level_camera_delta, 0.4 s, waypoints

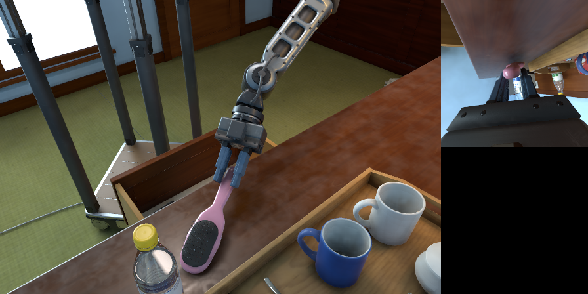R -12 499 504, -35 59 -73, 91 1 -42, 28. Camera 580, -3 63 77, 100 5 0

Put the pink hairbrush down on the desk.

R505542512500500500473
